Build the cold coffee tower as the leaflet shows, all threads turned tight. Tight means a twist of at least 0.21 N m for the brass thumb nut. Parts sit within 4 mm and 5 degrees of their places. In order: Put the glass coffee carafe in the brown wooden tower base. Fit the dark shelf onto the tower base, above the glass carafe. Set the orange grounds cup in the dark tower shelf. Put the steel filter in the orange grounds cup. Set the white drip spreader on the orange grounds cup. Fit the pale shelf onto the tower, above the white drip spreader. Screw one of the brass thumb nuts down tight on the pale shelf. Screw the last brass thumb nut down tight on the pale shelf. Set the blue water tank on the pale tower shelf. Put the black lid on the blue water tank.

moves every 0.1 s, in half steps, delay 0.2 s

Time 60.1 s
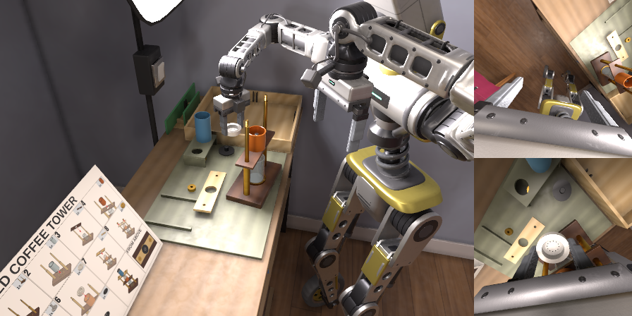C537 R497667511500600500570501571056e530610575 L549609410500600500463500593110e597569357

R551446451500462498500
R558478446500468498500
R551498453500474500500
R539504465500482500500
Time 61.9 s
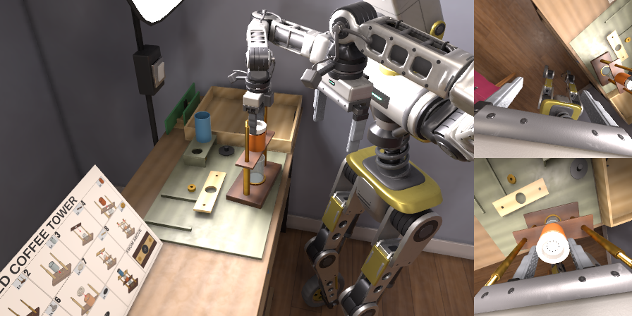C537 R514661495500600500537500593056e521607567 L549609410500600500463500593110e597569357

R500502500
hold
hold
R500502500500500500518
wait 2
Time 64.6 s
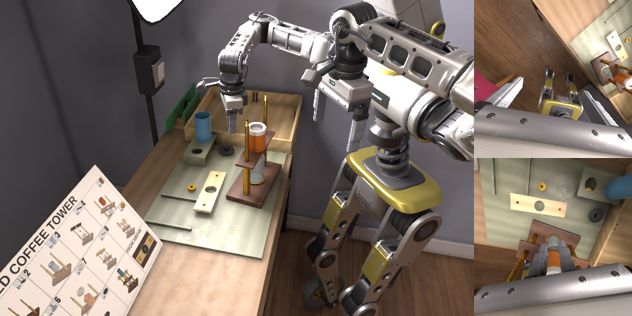C537 R492667494498600500467500594021e517609563 L549609409500600500463500593110e597569357

R443606471495416505500e473534458
R447604472497418505500e475532458
R453592475496428503500
R462576478496438501500
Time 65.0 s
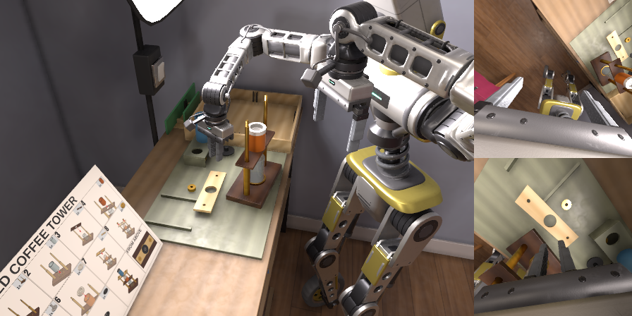C537 R480690489497600495419500558021e512617554 L549609410499600500463500593110e597569357

R471556483496452503500
R480540487498466502500
R487526492500480500500
R493514495500490500500
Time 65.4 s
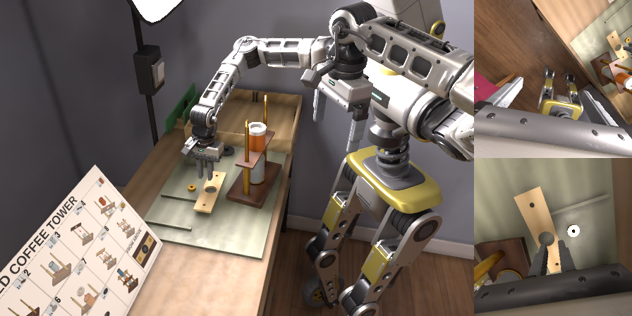C537 R473703485498600493403500525021e509623547 L549609410500600500463500593110e597569357

hold
hold
R500500500
hold
R498502500500498500500
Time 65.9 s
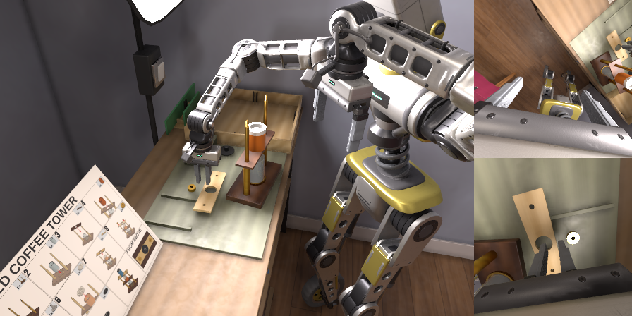C537 R472705484499600493402500521021e508624546 L549609410500600500463500593110e597569357

R500512502
R500524502500498500500
R500538502
R500544500
R500536500
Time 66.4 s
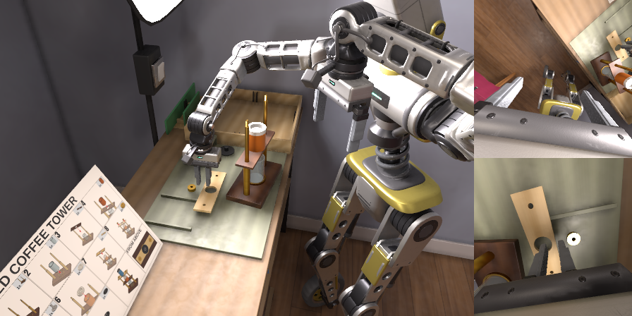C537 R472707485499600493402500520021e508625545 L549609410500600500463500593110e597569357

R500522500
R500510500
hold
hold
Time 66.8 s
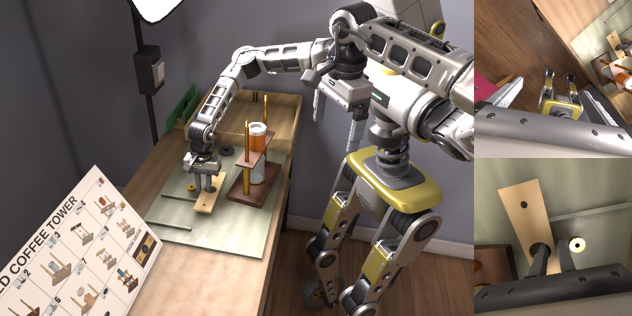C537 R472715485499600493402500520021e508629543 L549609410500600500463500593110e597569357

R500500500500500500479
hold
hold
hold
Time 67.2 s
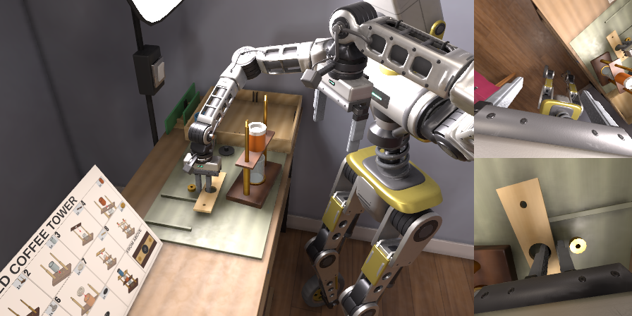C537 R472715485499600493402500520007e508629543 L549609410500600500463500593110e597569357

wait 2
R500488500
R500474502500496500500
R498456512500486500500
R496448525500472500500
R492452540502458500500
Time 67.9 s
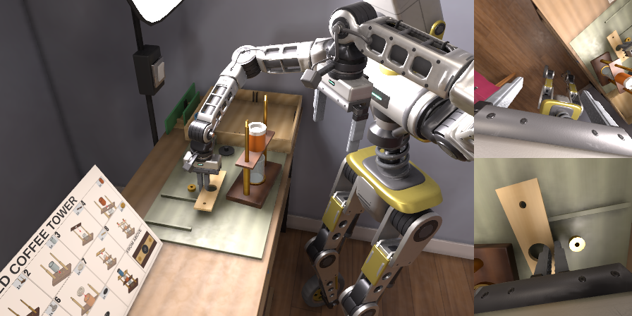C537 R472712485499600493402500518007e508627544 L549609410500600500463500593110e597569357

R491464554502446500500
R483476570504430501500
R479482582504418501500e516480534
R478486587504410501500
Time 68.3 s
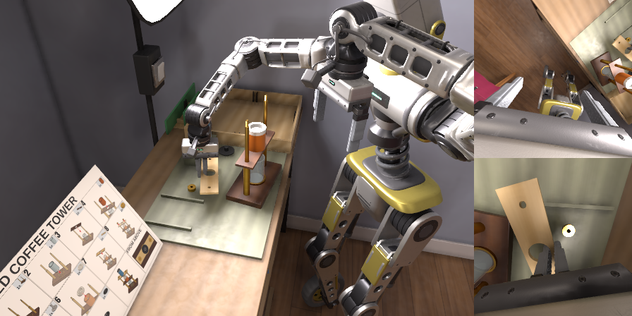C537 R470702495500600494401499483007e511622553 L549609409500600500463500593110e597569357

R478488585505408503500
R476494577503410504500
R475496569503416504500
R481500554502432502500
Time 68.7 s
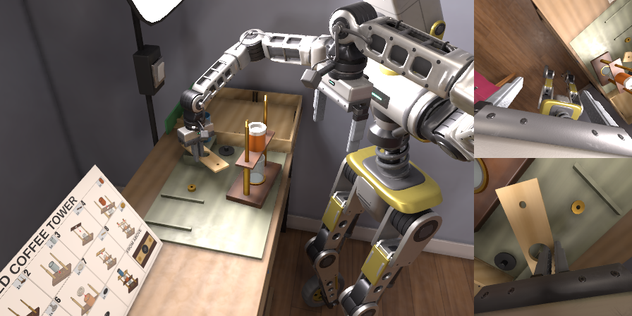C537 R466700511501600498427499432007e515619559 L549609410500600500463500593110e597569357

R486500539500450502500
R492500524500468500500
R496500513500482500500
R499500504500492500500
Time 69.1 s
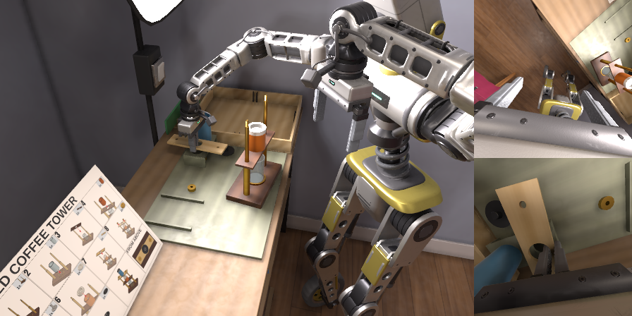C537 R462699523500600499469499405007e517619562 L549609410500600500463500593110e597569357

hold
hold
R490496502503500506500
R476492504504500513500
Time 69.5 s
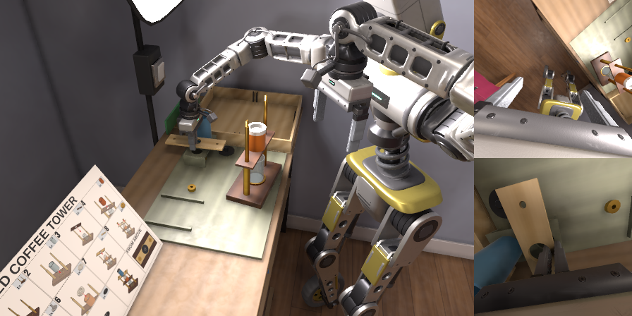C537 R461699524500600499477499403007e518619563 L549609410500600500463500593110e597569357

R455486509506500523500
R434480517508500535500
R412474521511500545500
R400468523513500553500
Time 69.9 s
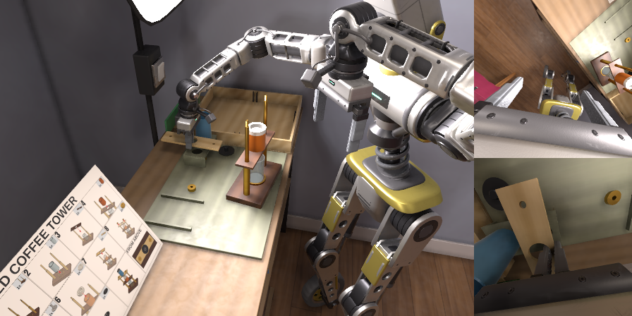C537 R454697526487599502477499403007e518619563 L549609410500600500463500593110e597569357

R404468522513500553500
R418474520511500545500e495498493
R445502513507500531500e492504489
R471530507503500518500
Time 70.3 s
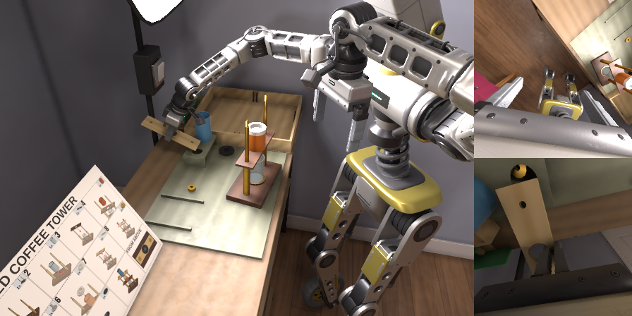C537 R434691530453588510477499403007e517618562 L549609410500600500463500593110e597569357

R490548504
R500552502502500500500
R518544497498500490500
R533532491495500483500
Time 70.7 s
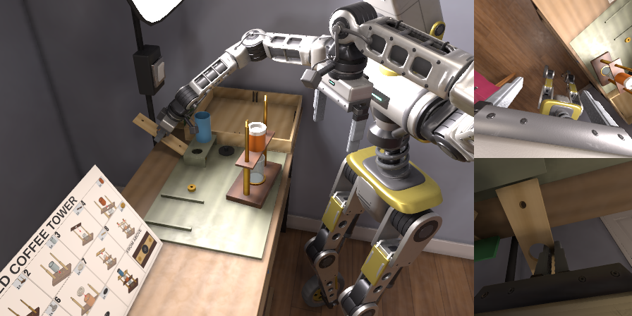C537 R428697532443582512478499403007e515622559 L549609410500600500463500593110e597569358

R541522491494500479500
R539518492494500479500
R535514492497500480500
R531512491497500484500
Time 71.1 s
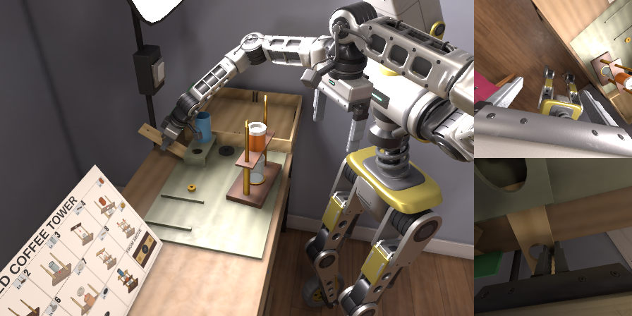C537 R434703531452587510478499403007e515623559 L549609410500600500463500593110e597569358

R527512491496500487500
R527512493496500487500
R528512495498500486500
R527512493498500486500
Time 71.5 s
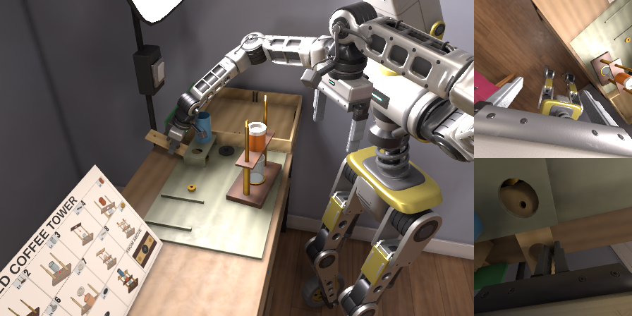C537 R441707529464593507477499403007e516623559 L549609410500600500463500593110e597569358

R521510494498500488500
R513506496499500492500
R508502497
hold
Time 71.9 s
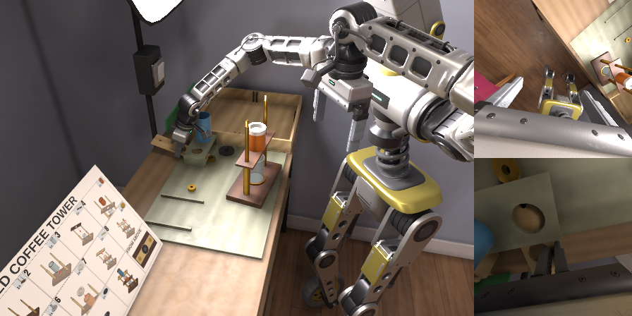C537 R446709528472596506477500403007e516623559 L549609410500600500463500593110e597569358

R500500502
hold
R498500500
R490496502501500506500
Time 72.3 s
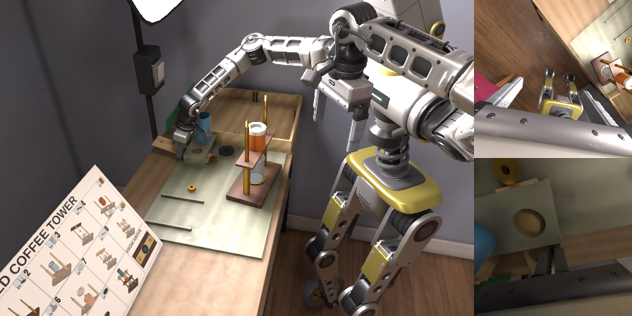C537 R447709528474596506477500403007e516623559 L549609410500600500463500593110e597569358

R478490504502500512500
R457480511504500522500
R440472516507500531500
R430468518510500535500
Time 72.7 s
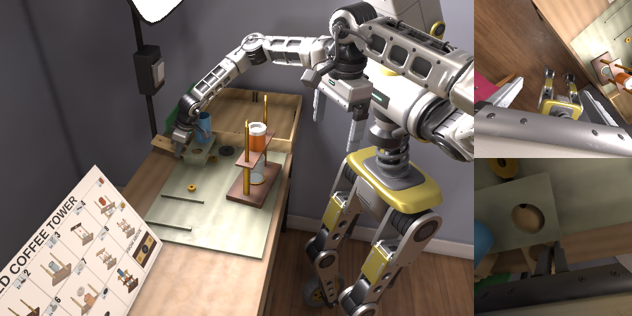C537 R444708528468595507477499403007e516623559 L549609410500600500463500593110e597569358

R432464515510500535500
R453450510506500525500
R481438505502500512500
R508442499498500498500
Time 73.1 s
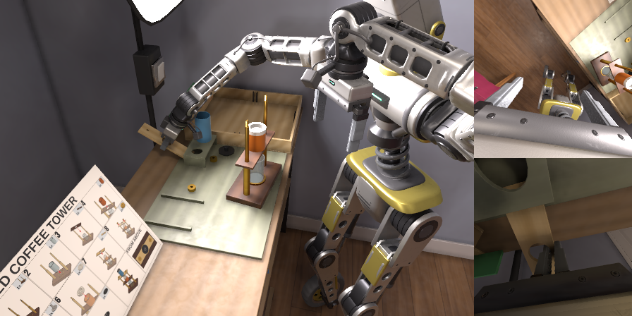C537 R430701531446584512478500403007e515622559 L549609409500600500463500593110e597569358

R529462493496500487500
R557494487493500471500e506482511
R580520481491500457500e505488507
R595532476490500449500e502496502
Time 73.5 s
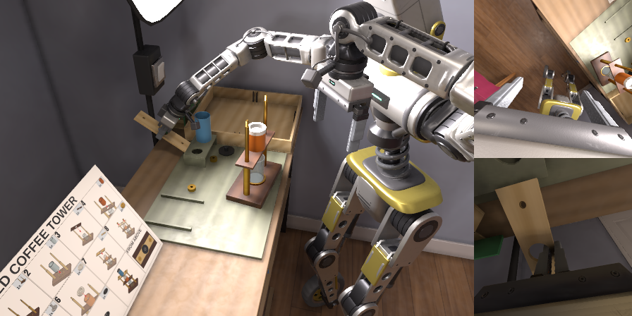C537 R433690531450586511478499403007e517618563 L549609410500600500463500593110e597569358

R601534475487500447500
R589530477488500453500
R572522482492498461500
R552502485494492477500
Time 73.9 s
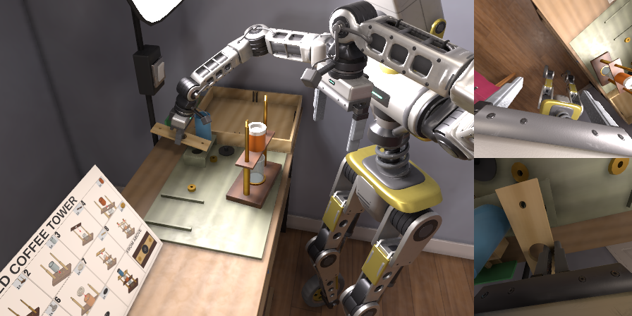C537 R453697526483598503477499403007e518618563 L549609410500600500463500593110e597568357

R538482488498486488500
R536456484499474496500
R541434479500462498500
R552416473500450500500
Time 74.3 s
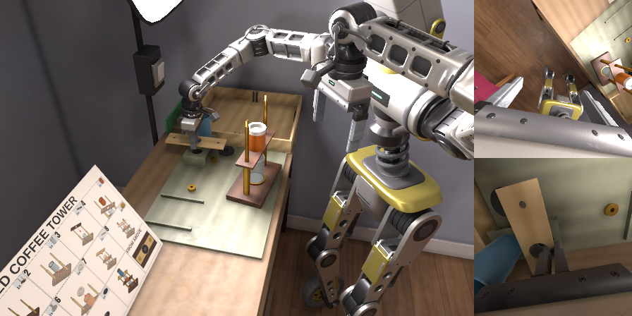C537 R463696523498600500485499401007e520617565 L549609410500600500463500593110e597568357

R560406470500444500500
R564400469500440498500
R564398469500438498500
R564398469500438498500
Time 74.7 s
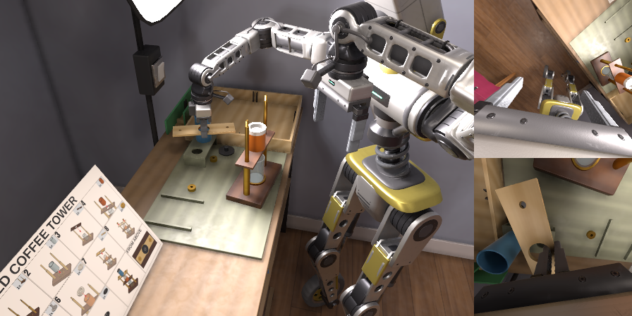C537 R475677517498600499522499403007e525612571 L549609410500600500463500593110e597568357

R564398469500440498500
R564398467500440500500
R564400467500440500500e497468492
R558410470500444498500
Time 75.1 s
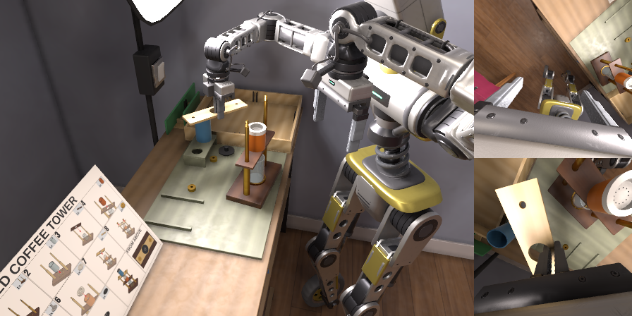C537 R489655511499600498563499422007e527607573 L549609410500600500463500593110e597568357

R550420473502452498500
R537438480500462498500
R526456486500474500500
R517474491500484500500
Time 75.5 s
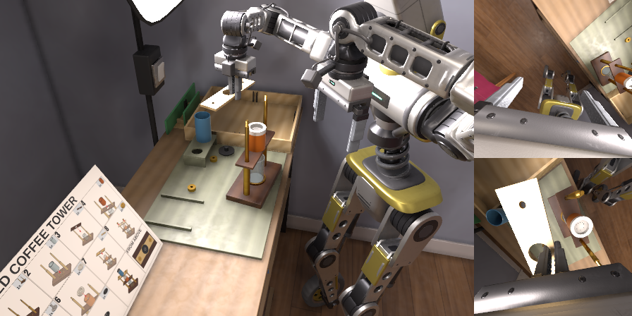C537 R501637505499600499588500452007e525602571 L549609410500600500463500593110e597569357

R509486494500492500500
R504494497500496498500
hold
hold
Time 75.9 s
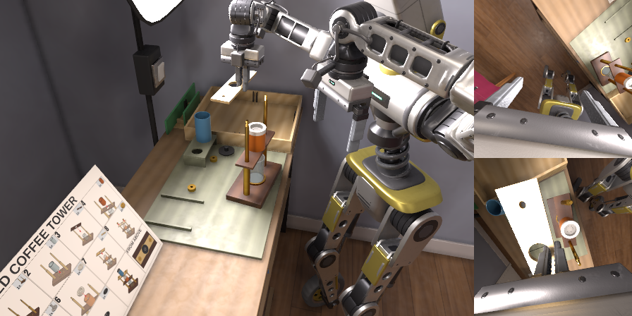C537 R504632504500600498592500461007e525600570 L549609410500600500463500593110e597569357

R507504495
R520510487
R537518476
R549526466498500502500
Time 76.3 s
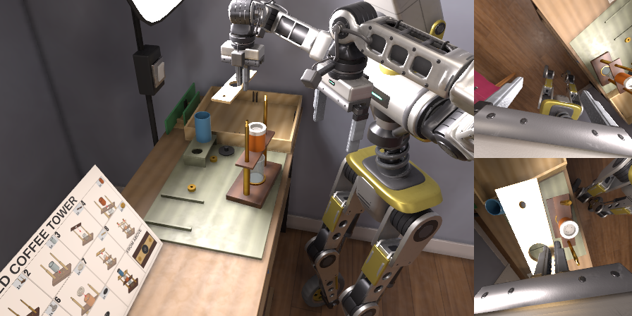C537 R505632503500600498592499462007e524600569 L549609410500600500463500593110e597569357

R557530462
R555530465e487492484
R539526475e490494486
R520522487e495498493
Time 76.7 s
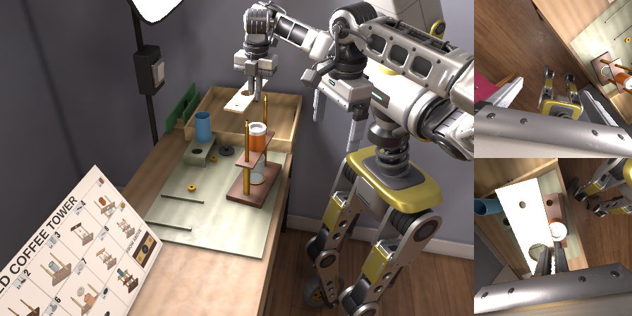C537 R514637497499600498593500462007e523600568 L549609410500600500463500593110e597569357

R507520495
R502518498
R500514500
R500510500
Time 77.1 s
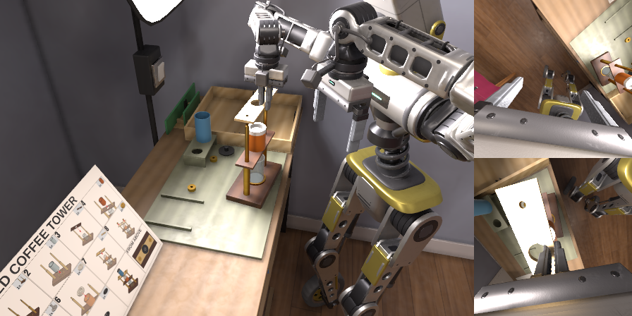C537 R520643493499600498592500462007e521600566 L549609410500600500463500593110e597569357

R500506500
hold
hold
hold
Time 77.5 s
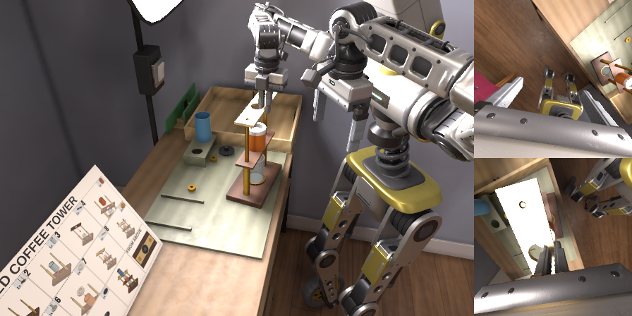C537 R520645493499600498592500462007e521600566 L549609410500600500463500593110e597569357

R500508500
R500514500
R500516500
R500512500
R500508500
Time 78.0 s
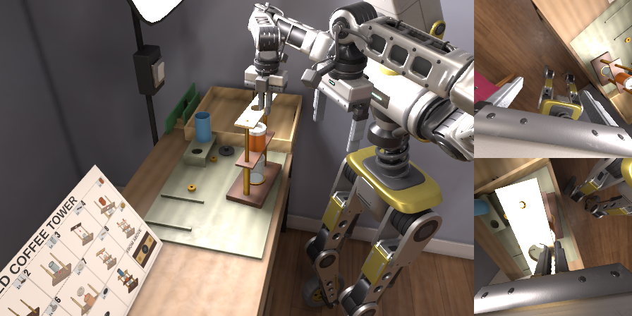C537 R520647493499600498593500462007e521601566 L549609410500600500463500593110e597569357

hold
hold
hold
R500500500498500500513
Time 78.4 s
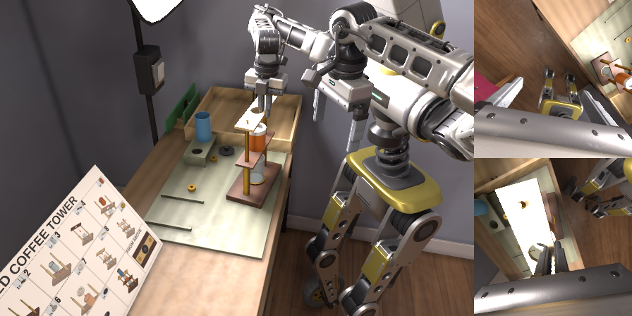C537 R520648493499600498593500462007e521602566 L549609409500600500463500593110e597569357

hold
hold
hold
R500496500
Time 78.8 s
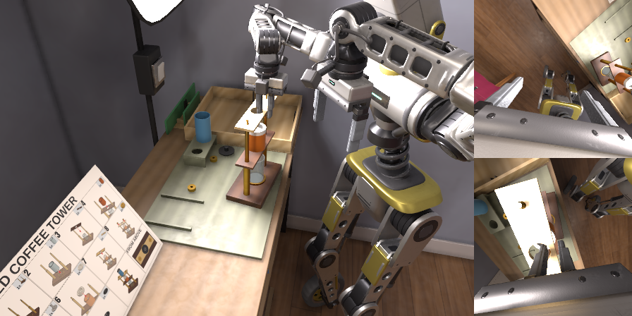C537 R520648493499600497592500462020e521602566 L549609410500600500463500593110e597569357

R500488500
R500476500
R500468500
R500470500
R500480500
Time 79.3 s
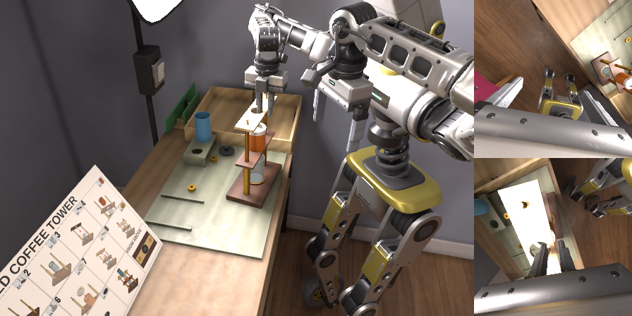C537 R520645493499600497593500462020e521600566 L549609410500600500463500593110e597569357

R498490500
hold
hold
hold
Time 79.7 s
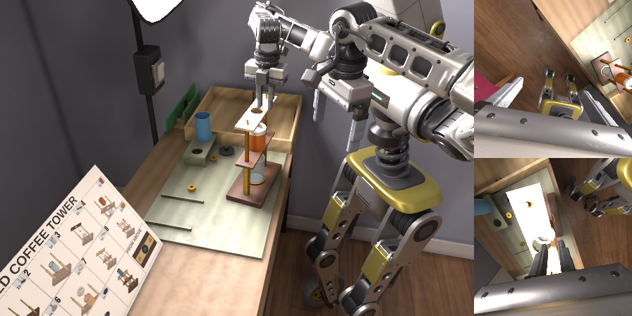C537 R520641493499600497593500462020e521600566 L549609410500600500463500593110e597569357

R490496502500502500532
R474492504500506500500
R449488510502508500500
R425488514502512500500
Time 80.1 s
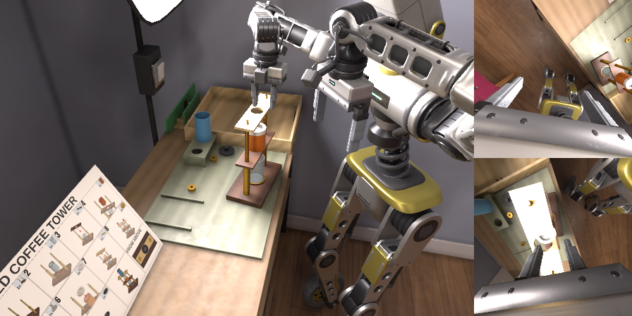C537 R517640493499600497592500460052e521600566 L549609410500600500463500593110e597569357

R403498516500516500500e497500496
R393514516500520500500
R398544507502522500500
R410576497502524500500
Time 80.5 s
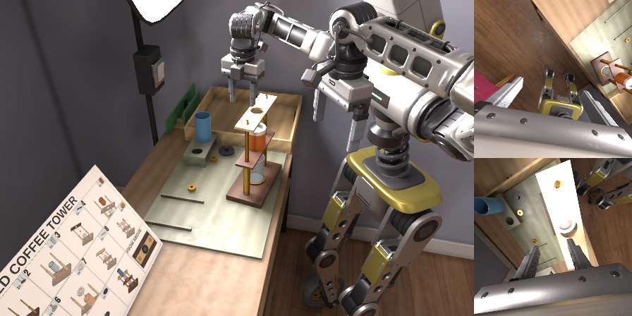C537 R501639496500600498588499452052e521600565 L549609410500600500463500593110e597569357

R425600488500524502500
R441612483500524502500
R450618480502524502500e474532468
R450620480502524502500e473530462
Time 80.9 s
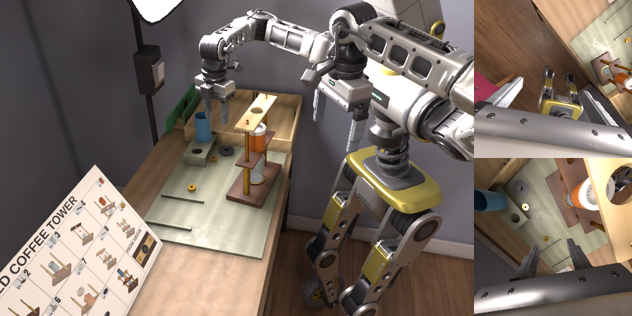C537 R482659495500600499577499436052e515606559 L549609410500600500463500593110e597569357

R450620480500524500500
R450618480500524500500
R452610480500522502500
R456602481500520502500
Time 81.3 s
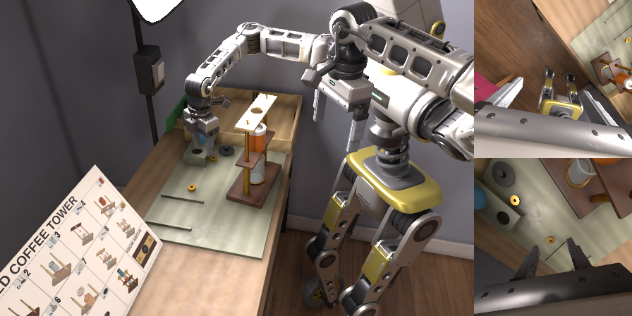C537 R472681491501600500566500425052e511612552 L549609410500600500463500593110e597569357

R465582484498516502500
R476560488498512500500
R486536490498508500500
R493520495
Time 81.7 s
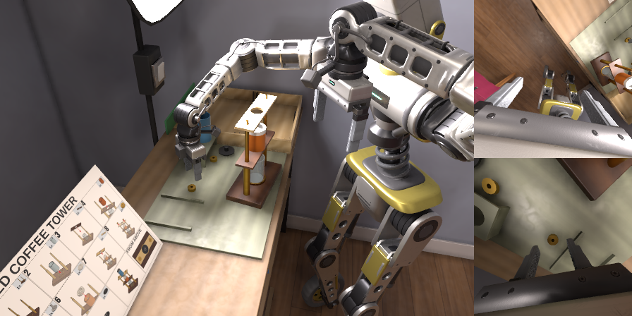C537 R464701488500600500555500417052e506621542 L549609409500600500463500593110e597569357

hold
R498502498
R500500498
hold
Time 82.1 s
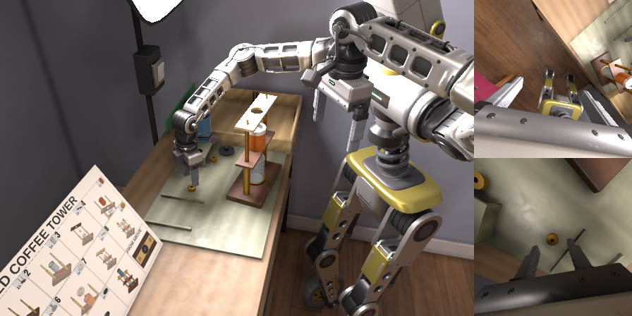C537 R462704487500600500553500415052e506624539 L549609410500600500463500593110e597569357

hold
hold
R500512502
R498526502
R500538502
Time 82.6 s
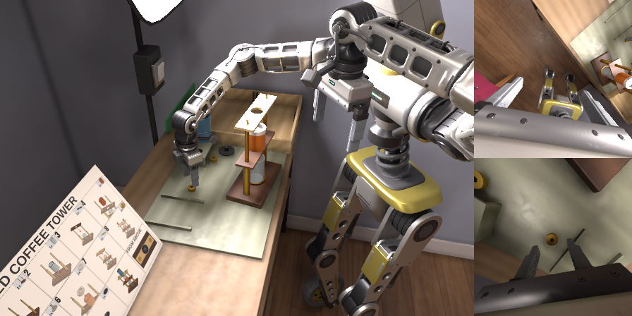C537 R462705487500600500553500415052e506625538 L549609410500600500463500593110e597569357

R500542502500502502500
R500536502
R498522500
R500510500
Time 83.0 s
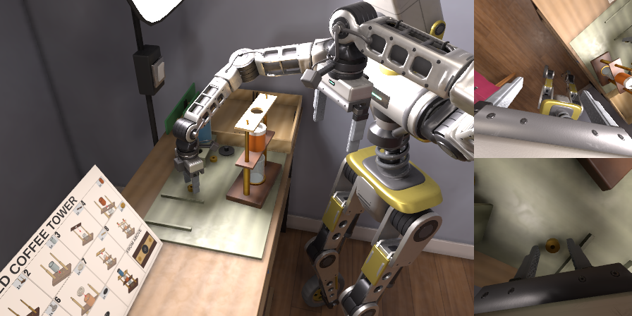C537 R462713488500600500552500415052e506629536 L549609410500600500463500593110e597569357

hold
hold
R500500500500500500460
R500500500500500500460
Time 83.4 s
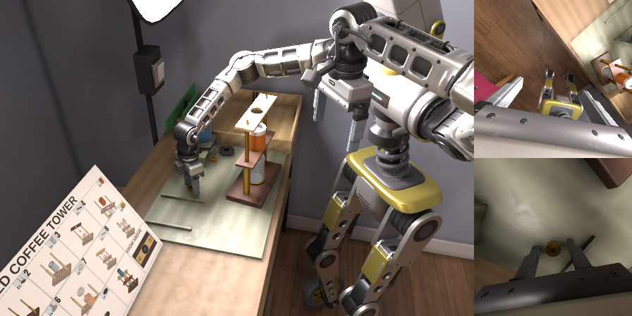C537 R462715488500600500552500415052e506629536 L549609410500600500463500593110e597569357

R500500500500500500465
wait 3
R500488500
R500472500
R506448497
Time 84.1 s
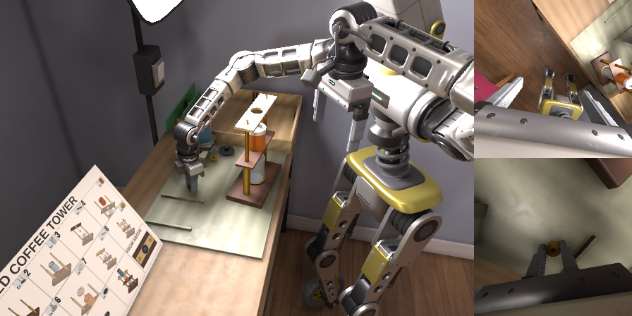C537 R462715488500600500552500415026e506629536 L549609410500600500463500593110e597569357

R518426497
R534404494e504448536
R546390494500502498500e509444541
R548384496e510446537
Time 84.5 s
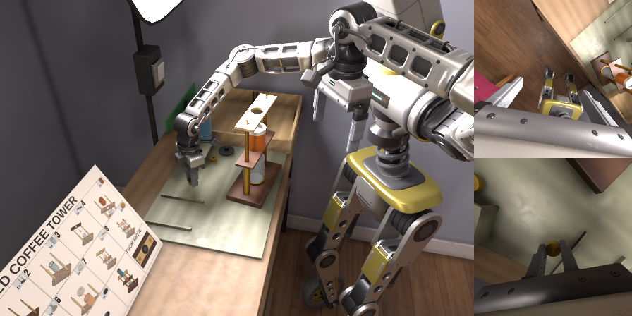C537 R464704487499600500552500415026e506624540 L549609409500600500463500593110e597569357

R546382496502500498500
R546382494
R546380494
R547380492
